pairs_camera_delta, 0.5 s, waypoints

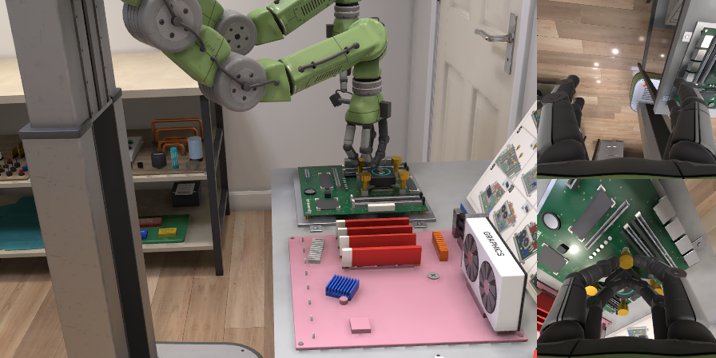R 210 -40 1355, 7 92 40, 64 -34 69, 15, tips 18 -15 146, 18 15 146, -18 4 145, -18 -5 145. L 191 -248 1569, 4 91 40, 6 40 -91, 126, tips 18 74 147, 18 -74 147, -18 -74 147, -18 74 147. Base. Camera 588, -4 -91 -41

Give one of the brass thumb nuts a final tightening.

R: position x=-9 y=+3 z=-5 rotation rx=+2.4 ry=+31.0 rz=+13.5 grip=-15 thumb thumb_x=+1 thumb_y=+30 thumb_z=-17 index index_x=+0 index_y=-43 index_z=-28 middle middle_x=+0 middle_y=-38 middle_z=-30 ring ring_x=+0 ring_y=+38 ring_z=-29 | L: position x=+0 y=+0 z=+0 rotation rx=+0.1 ry=+0.0 rz=+0.0 | base forward=+0 left=+0 turn_left=+0.0
